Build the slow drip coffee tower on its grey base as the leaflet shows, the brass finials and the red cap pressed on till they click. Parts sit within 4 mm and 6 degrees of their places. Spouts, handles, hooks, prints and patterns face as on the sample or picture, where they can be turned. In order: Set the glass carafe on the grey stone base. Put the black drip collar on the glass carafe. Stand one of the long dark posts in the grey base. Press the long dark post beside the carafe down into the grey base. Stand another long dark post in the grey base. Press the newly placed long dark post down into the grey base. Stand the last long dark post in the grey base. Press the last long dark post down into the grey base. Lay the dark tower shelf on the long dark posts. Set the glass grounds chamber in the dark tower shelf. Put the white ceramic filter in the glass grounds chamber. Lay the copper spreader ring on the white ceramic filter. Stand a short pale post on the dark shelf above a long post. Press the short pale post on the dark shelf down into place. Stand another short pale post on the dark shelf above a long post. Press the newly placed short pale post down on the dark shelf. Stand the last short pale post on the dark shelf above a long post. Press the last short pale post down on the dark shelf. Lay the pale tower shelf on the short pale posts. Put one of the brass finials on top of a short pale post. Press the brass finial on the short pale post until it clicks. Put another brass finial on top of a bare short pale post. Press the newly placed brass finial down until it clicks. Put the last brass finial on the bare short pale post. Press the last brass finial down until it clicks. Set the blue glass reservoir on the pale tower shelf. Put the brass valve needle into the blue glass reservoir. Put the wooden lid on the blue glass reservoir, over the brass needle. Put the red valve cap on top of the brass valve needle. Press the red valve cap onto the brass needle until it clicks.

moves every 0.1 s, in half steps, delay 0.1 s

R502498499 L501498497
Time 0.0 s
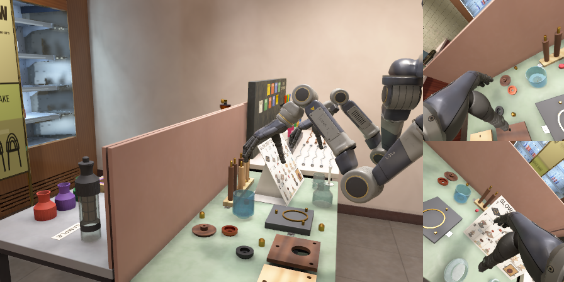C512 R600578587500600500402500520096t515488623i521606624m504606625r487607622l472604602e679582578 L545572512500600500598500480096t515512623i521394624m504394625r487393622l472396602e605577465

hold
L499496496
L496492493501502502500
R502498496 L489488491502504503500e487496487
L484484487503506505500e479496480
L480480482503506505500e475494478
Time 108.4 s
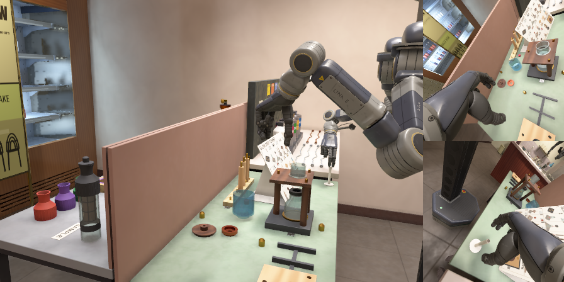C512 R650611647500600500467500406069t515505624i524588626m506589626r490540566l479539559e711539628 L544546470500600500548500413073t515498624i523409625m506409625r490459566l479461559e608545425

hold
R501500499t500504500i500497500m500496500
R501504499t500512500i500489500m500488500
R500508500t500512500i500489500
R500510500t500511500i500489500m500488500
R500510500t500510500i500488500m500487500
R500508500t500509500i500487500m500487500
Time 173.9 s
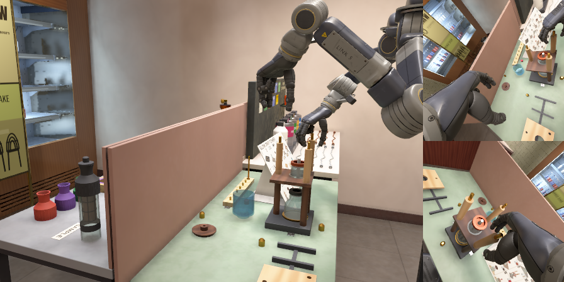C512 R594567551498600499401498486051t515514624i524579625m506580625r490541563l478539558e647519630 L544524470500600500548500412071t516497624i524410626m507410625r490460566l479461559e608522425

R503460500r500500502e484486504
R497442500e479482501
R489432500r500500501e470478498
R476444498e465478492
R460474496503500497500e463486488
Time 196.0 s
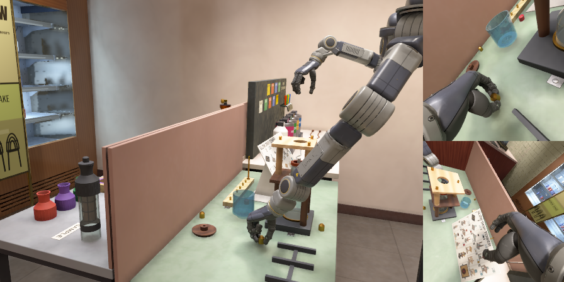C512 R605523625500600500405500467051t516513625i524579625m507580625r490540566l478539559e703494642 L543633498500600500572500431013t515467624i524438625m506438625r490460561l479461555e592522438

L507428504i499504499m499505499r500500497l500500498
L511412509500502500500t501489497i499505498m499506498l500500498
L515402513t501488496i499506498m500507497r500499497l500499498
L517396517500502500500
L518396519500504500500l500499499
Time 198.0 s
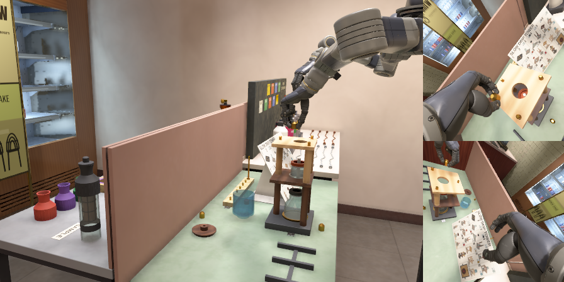C512 R605523625500600500405500467051t516513625i524579625m507580625r490540566l478539559e703494642 L578546535500600500566500425012t515466624i524439625m507438625r490457556l478458550e573486439

L569500569e455534609
L561502561500502500500e468528603
L547512546e481526579
L533522529500502500500e493524554
L517524512
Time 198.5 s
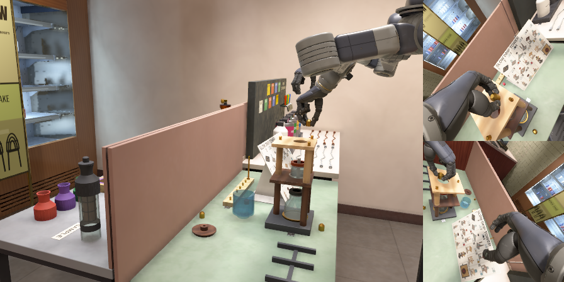C512 R605523626500600500405500467051t516513625i524579625m507580625r490540566l478539559e703494642 L592549550500600500565500424012t515466624i524439625m507438625r490457556l478458550e566494464

L507522502
hold
L500502497
hold
hold
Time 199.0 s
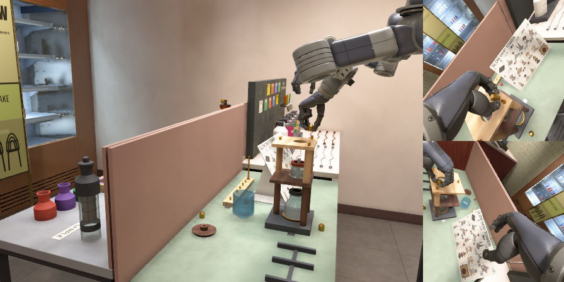C512 R605523625500600500405500467051t516513625i524579625m507580625r490540566l478539559e703494642 L593552551500600500565500424012t515466624i524439625m507438625r490457556l478458550e566496465

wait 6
L502500496
hold
hold
hold
L507502496
L511508495503500500500
L510514493
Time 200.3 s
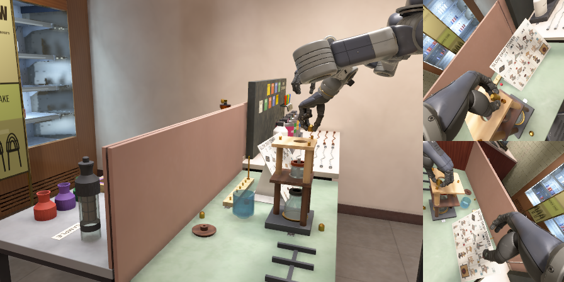C512 R605523625500600500405500467051t516513625i524579625m507580625r490540566l478539559e703494642 L594553550500600501565500424012t515466624i524439625m507438625r490457556l478458550e566497464

L506516494
L504514496
L503510497
L500510497
L501512499
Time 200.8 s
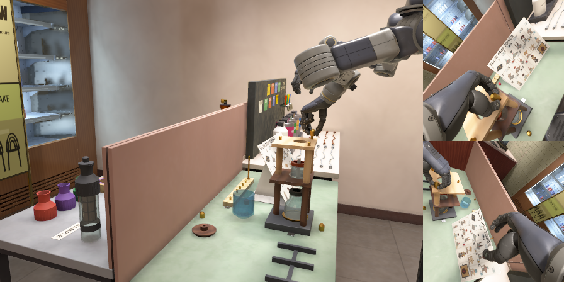C512 R605523625500600500405500467051t516513625i524579625m507580625r490540566l478539559e703494642 L594557550500600501565501424012t515466624i524439625m507438625r490457556l478458550e567500464

L503512497
L503510497
hold
hold
L500500497
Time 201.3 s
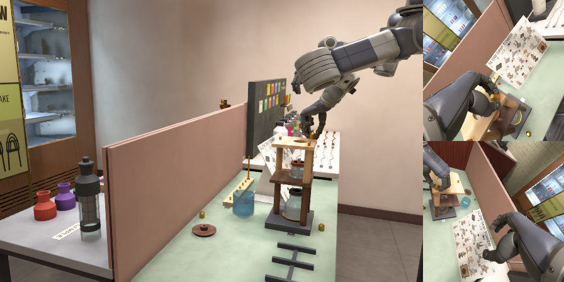C512 R605523625500600500405500467051t516513625i524579625m507580625r490540566l478539559e703494642 L594559550500600501565501424014t515468624i524438625m507438625r490457556l478458550e568501464

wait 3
Lt501493498i499503499m500503499
Lt500499500i500501500m500501500
L502498496t500502500i500498500m500498500
Lt500503500i500497500m500497500
Lt500504500i500496500m500496500
Lt500508500i500492500m500492500r500501502l500501501
Lt500516500i500485500m500485500r500503503l501502505
Lr500502506l500501504
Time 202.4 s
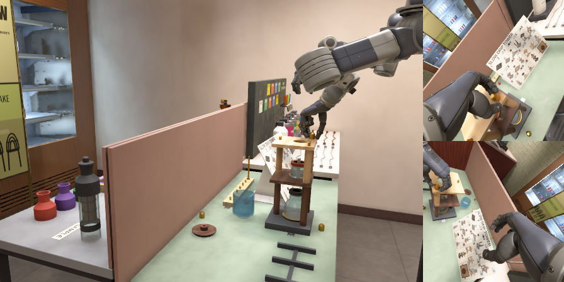C512 R605523625500600500405500467051t516513625i524579625m507580625r490540566l478539559e703494642 L594559550500600501565501424032t515476624i524429625m507428625r490458558l478459552e568501463

Lr500501504l501502504
Ll500501504
Lr500500502l501501504
Lr500500502l500499503
L501492499r500500502l501500502e497492503
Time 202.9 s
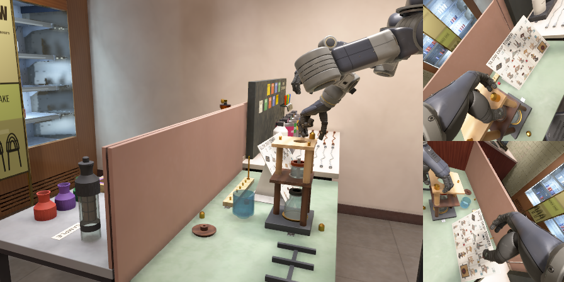C512 R605523625500600500405500467051t516513625i524579625m507580625r490540566l478539559e703494642 L594559550500600501565501424050t515486624i524421625m507420625r490460563l479461558e568501463

L501480499r500500502l500500501e494486503
L497468503r500500502e493480504
L491460511r500500502e491476511
L483468522e491478517
L472486532
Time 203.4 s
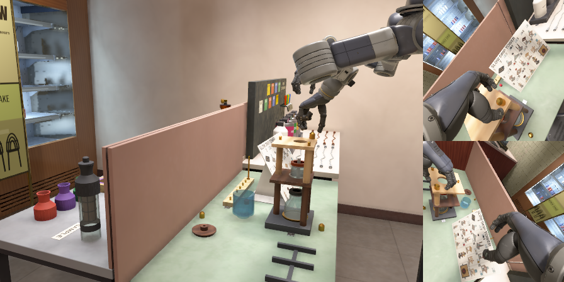C512 R605523625500600500405500467051t516513625i524579625m507580625r490540566l478539559e703494642 L591551554500600501565501424050t515486624i524421625m507420625r490460566l478461559e566496466

L472500529497500500500
L484508515
L496514504
L501518499
L502518496
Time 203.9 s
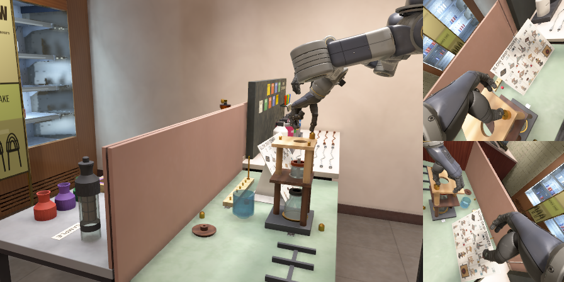C512 R605523625500600500405500467051t516513625i524579625m507580625r490540566l478539559e703494642 L588553558500600500565500424050t515486624i524421625m507420625r490460566l478461559e565496469

L503526494
L500530494t499501501
Lt500502501
L499520493
L499500493t501503502e499496499
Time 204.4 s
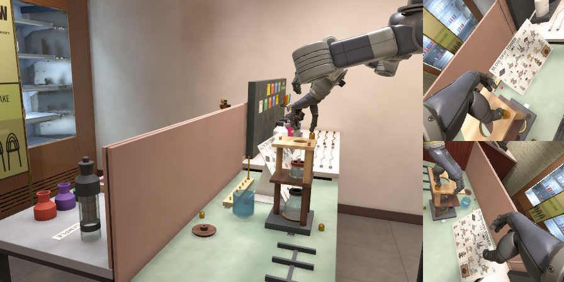C512 R605523625500600500405500467051t516513625i524579625m507580625r490540566l478539559e702494643 L588554558502600499565498424049t515485623i524421625m507420625r490460566l478461559e566497469

L500488492e497492494
L507484490e499494493
L520488478t500499500e500498489
L535498461t500499499e503504483
L533516463
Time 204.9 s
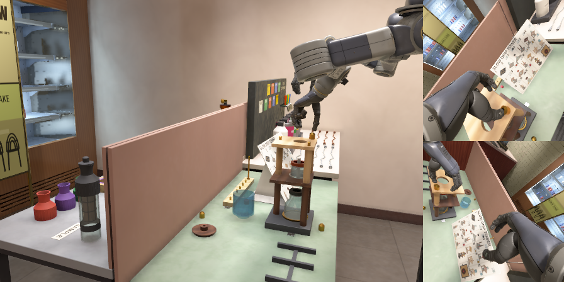C512 R605523625500600500405500467051t516513625i524579625m507580625r490540566l478539559e703494642 L592552553500600500565500424051t515487625i524421625m507420625r490460566l478461559e565496467

L519540476
L507544490
L502522496
hold
hold
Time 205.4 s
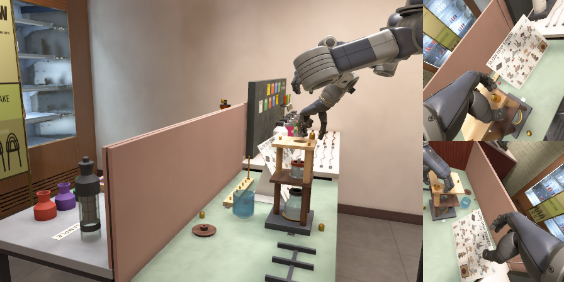C512 R605523625500600500405500467051t516513625i524579625m507580625r490540566l478539559e703494643 L594559550500600500565500424051t515487624i524421625m507420625r490460566l478461559e567500465

hold
Lt500492500i499508500m499508500
Lt500488500i499512500m499512500
Lt500488500i500512500m500512500
Lt500490500i500511500m500512500
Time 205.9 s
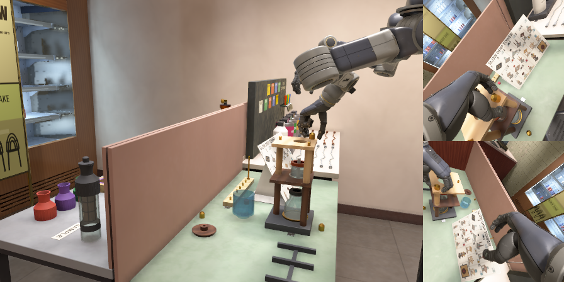C512 R605523625500600500405500467051t516513625i524579625m507580625r490540566l478539559e703494642 L594559550500600500565500424030t515477624i523431625m506431625r490460566l478461559e567500465

Lt500491500i500503500m500504500
Lt500497500i500504500m500505500
Lt500497500i500503500
Lt500500499i500501500m500501500
Lt500499500m500501500r500500499l501500499
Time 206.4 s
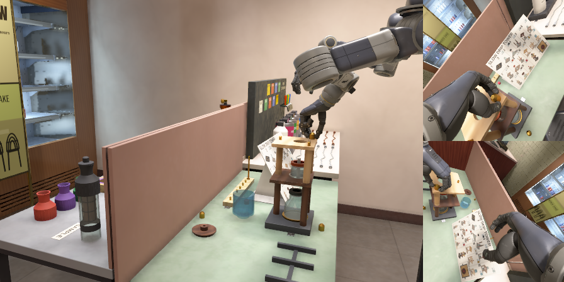C512 R605523625500600500405500467051t516513625i524579625m507580625r490540566l478539559e703494642 L594559550500600500565500424017t515470624i524437625m506438625r490460566l479461559e567500465

Lt500498500i499500500r500500498
Li500501500l500500498
L501496499
L501492499m500502499r500500499
L500492497
L500492497t500498499i500501500
Lm500502500
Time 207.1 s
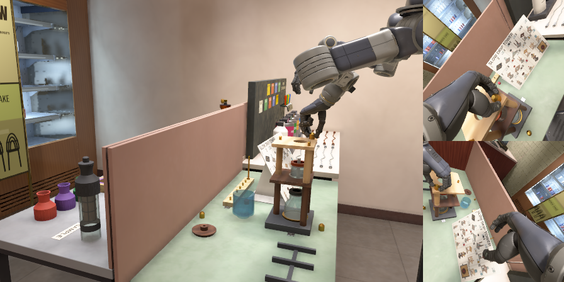C512 R605523625500600500405500467051t516513625i524579625m507580625r490540566l478539559e703494642 L594558550500600500565500424016t515469625i524438625m506438625r490460564l478461557e567500465

hold
hold
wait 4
R503504483501498501500t499504500i500499501m500498500 Lt500499500m500501500
R506512466501496501500t500514498i499494500m499494499r500500499l501500499 L503494497t500499500m500499500
R510520446503494500500t500505499i500498500m500498500r500500501l501500500e503508497 L503480497t500502500i500498500m500498500
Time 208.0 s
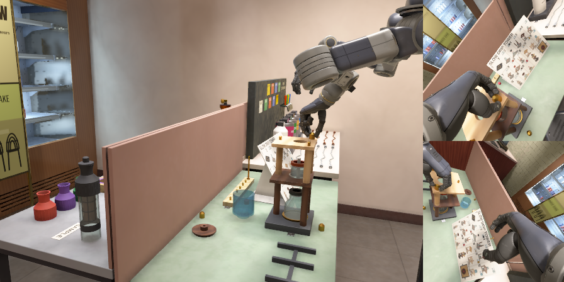C512 R605525622499600500406500466045t515518625i524578626m506577625r490540566l478539559e703495642 L594557551500600500565500424016t515470624i524438625m506438626r490460564l478461557e567500465

R512526428503492503500t501514498i499492499m500492499r500500498l501500499e504508496 L502466496t500503500i500497500m500497500
R513532413504490504500t500495501i500501500m500501501r500500501l500500501 L499454493t500506500i500494500m500493500e492472497
R516536404504488504500 L496444487t500507500i500492500m500491500r500500501l500500501e492464488
R516536401504488504500 L481440466500502500500r500500502l500500502e500456450
R515536403503488503500 L467444443500504500500i500496500e512450408
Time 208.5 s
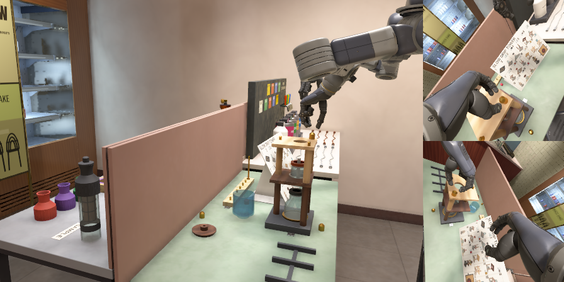C512 R608533602497600503409498458041t515519625i523576625m506576626r490540566l479539560e703499641 L593546549500600500565500424030t515476624i524431625m506430626r490460564l478461558e566491460

R515536400504488502500 L459450426500506500500l501500501e531448379
R515536400506488503500 L452456418500506500500r500500501
R516536401504488504500 L451460417500506500500
R516538404504488504500 L452460418500506500500
R516538407504488504500 L452462418500506500500e594460399
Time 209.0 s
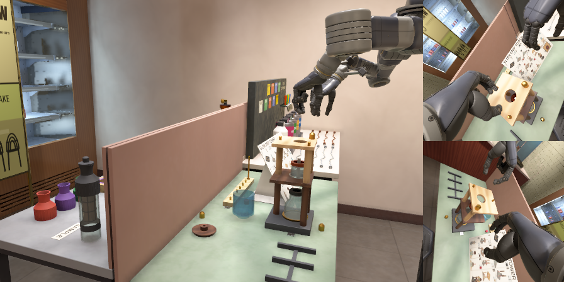C512 R612545572493599507416498446044t515518625i523576625m506576626r490540566l479539560e688510640 L579532525500600500560500420034t515478624i524429625m506428626r490460566l479461559e582479426

R516538407504488504500 L452466418500506500500e598468415
R515536406504488504500 L451472417500506500500e598484429
R515536406504488504500 L448478414500506500500e592500443
R515540406504488504500 L448484414500506500500e579510461
R513544407504488504500 L450488413500508500500e564518472
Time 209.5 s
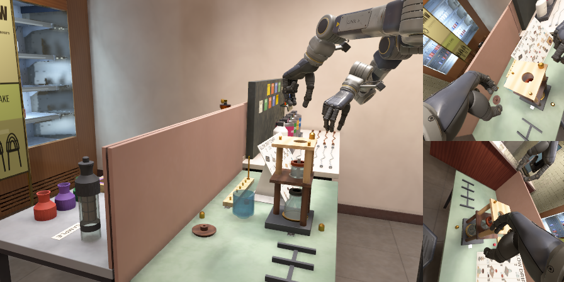C512 R616555548489599509422497438044t515518625i523576625m506576626r490540566l479539560e668529627 L566525505500600501556501417034t515478624i524429625m506428626r490460566l479461559e608475408

R510552415504488504500 L450494413499508499500e550524480
R505562424504486504500e473538446 L450496415499506501500e538526488
R496576440504486504500e482518464 L452498421499506501500e526524492
R490586457504486504500e489506480 L456500425499506501500e514518497
R484596477504486504500e492502494 L463500438500506500500e507514499
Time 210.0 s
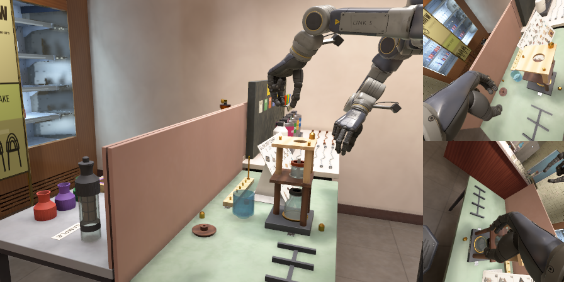C512 R616573527484598513431498428044t515518625i523576625m506576626r490540566l479539560e661539614 L551523481500600501551501414034t515478624i524429625m506428626r490460566l479461559e618482404

R476598492503486506500 L470498451
R473598501501488504500 L481498466499502501500
R472598505503488503500 L491498479
R472598505504488504500 L497498491
R473598504503490506500
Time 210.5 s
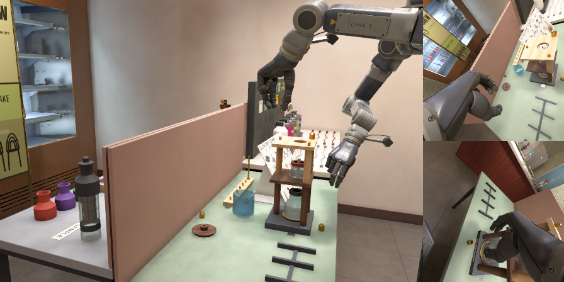C512 R609600524479597515441499420044t515518625i523576625m506576626r490540566l479539560e658540612 L544524470500600501549501413034t515478624i524429625m506428626r490460566l479461559e619484404

R474594505501490504500
R477588505503490503500
R479574504503492503500
R486558503500494503500
R494540503 L503498500
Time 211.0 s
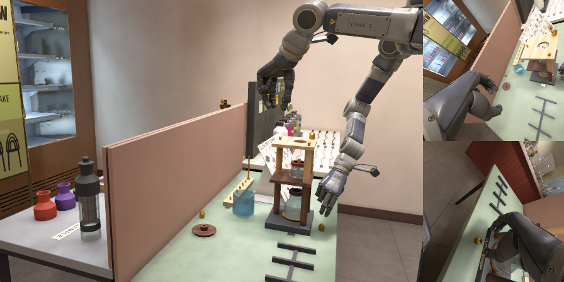C512 R603625524475596515448500414044t515518625i523576625m506577626r490540566l479539560e657544604 L544524470500600500549501413034t515478624i524429625m506428626r490460566l479461559e619484404

R497524503
R501512501500500500500
R501502501
hold
hold
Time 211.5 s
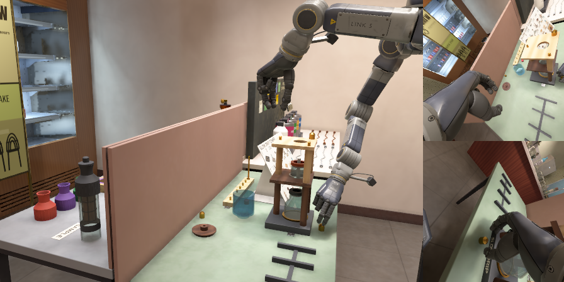C512 R602630525475596515449500414044t515518625i523576625m506576626r490540566l479539560e658545602 L544524470500600500549501413034t515478624i524429625m506428626r490460566l479461559e619484404

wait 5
L504498504
L506498506
L504498504
Lm500500499
hold
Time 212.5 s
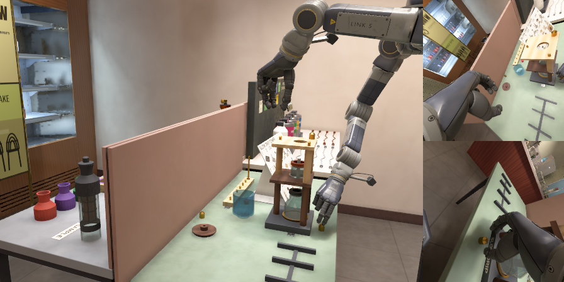C512 R602629525475596515449500414044t515518625i523576625m506576626r490540566l479539560e658545602 L544523470500600500549501413034t515478624i524429625m506428625r490460566l479461559e619484404

R501500501t500504500i500497500m500496500
R500508503t500506500i500495500m500494500
R500518506
R501526504t500505500i500495500m500495500
R501530501t500502499i500499500m500498499
R503526500t500511497i500495499m500494498r500500498l500500498
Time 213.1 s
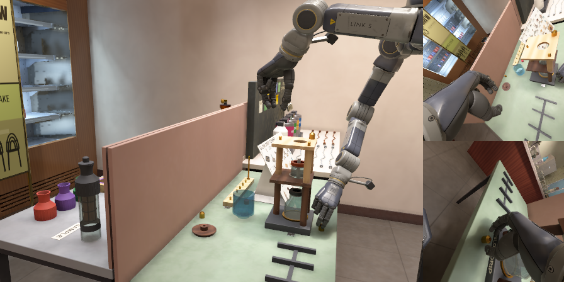C512 R602635525475596515449500414030t516525625i523570625m506569626r490540566l479539560e660546599 L544523470500600500549501413034t515478624i524429625m506428625r490460566l479461559e619484404

R503516500t500502499i500499500m500498499r500500499l501500500
R503508503t500509498i500496499m500495499r500500498l500500499
Rt501513497i499493499m500493498r500500497l501500497
Rl501500497
Rt499491502i500502501m500504501r500500502l500500502
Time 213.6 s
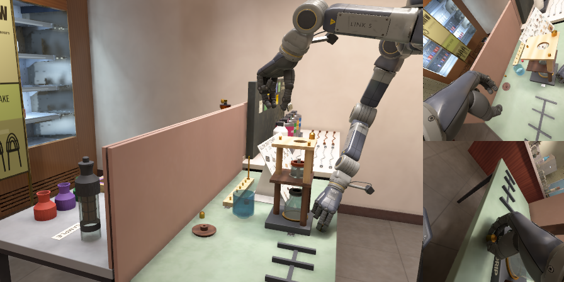C512 R602638525475596515449500414014t516535622i523564624m506564624r490540563l479539557e661547598 L544523470500600500549501413034t515478624i524429625m506428625r490460566l479461559e619484404

Rt499488503i501505502m500505502r500500502l500500502
Rt498487503i501505501m500506502r500500502
Rt499500501i501498500m500498501r500500501l500500501
Rt500508500i500494500m500494500
Ri500495500
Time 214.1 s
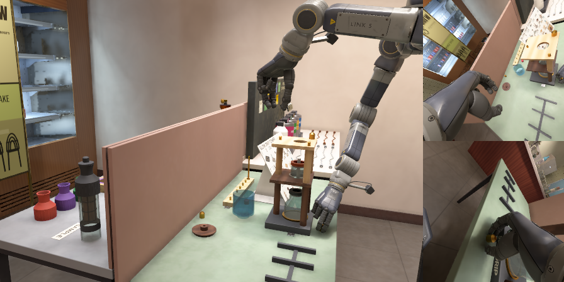C512 R602637525475596515449500414024t514527625i524565626m506566626r490540566l479539559e661547598 L544523470500600500549501413034t515478624i524429625m506428625r490460566l479461559e619484404

Rt501504499
R501498501t501507498i500497499m500496499l500500499
R501486501t501510497i499495499m500495498r500500497l501500497
R506472503t500509498i499496499
R522462515t500509498i499496499m500495498r500500497
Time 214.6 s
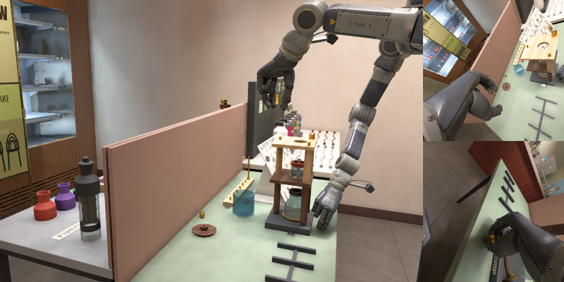C512 R602634525475596515449500414014t516533624i524562626m506562625r490540564l479539557e660546600 L544523470500600500549501413034t515478624i524429625m506428625r490460566l479461559e619484404

R539452526i499495498r500500497l501500497
R539430526501504501500
R532410519500508500500r500500497
R518398510500510500500t500509497r500500497l500500498
R506392503501512499500
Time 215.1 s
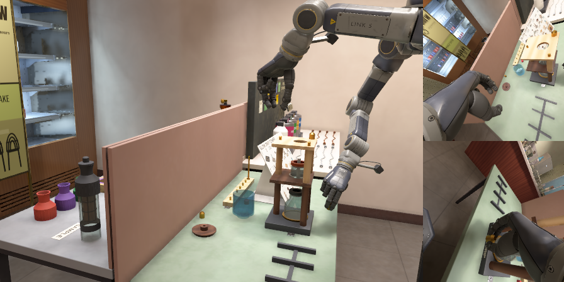C512 R610614531475595516445499417014t515533624i523562625m506562625r491540560l479539554e662539614 L545523470500600500549501413034t515478624i524429625m506428625r490460566l479461559e619484404

R501388499501512499500
R501390499500512500500i500496499r499501498l500501499
R501392501500512500500t500511497i500495499l500501499
R501390501500512500500m500495498
R501390499501512501500r500501499l500501499e505518473
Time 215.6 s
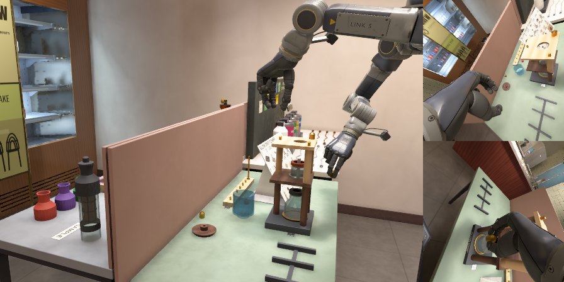C512 R610580531478596519434500425013t515534624i524561625m507562625r490541557l479540552e661537617 L544523470500600500549501413034t515478624i524429625m506428625r490460566l479461559e619484404

R501392499501512501500t501510497e508528456
R494392503500512500500t501508498i499496499r500502499l500501499
R484394504500514500500m499496498l500501499e515548408
R474418511503514500500t500507498i499497499e514544401
R464446518503512500500t500507498m500497499e476514446
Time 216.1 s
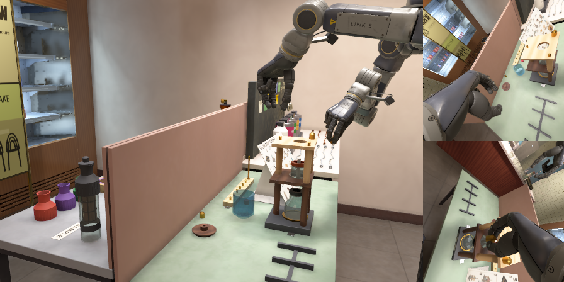C512 R606555531480596522426500432013t515533624i524562625m506562625r490542556l478542551e664547597 L544523470500600500549501413034t515478624i524429625m506428625r490460566l479461559e619484404

R456456520500510500500t500506498l500500501e432488490
R433462525500512500500t500507498e418476509
R410474530500514503500e425468514
R400486535500514503500t500508498i499496499m500496499
R400494535499512501500m499495498l501500500
